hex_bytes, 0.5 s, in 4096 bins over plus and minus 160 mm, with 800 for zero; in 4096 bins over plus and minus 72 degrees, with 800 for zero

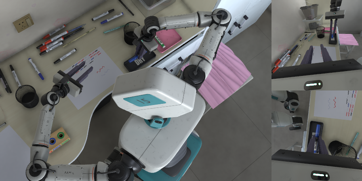R 122 1511 711, -14 98 -11, -60 0 80, 14. L -131 1434 604, 52 40 76, 82 0 -57, 34. Base. Camera 2335, 7 94 32, 100 -7 0

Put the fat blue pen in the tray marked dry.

7B17F49B5800800800FFF800800800800800800BB5800800800
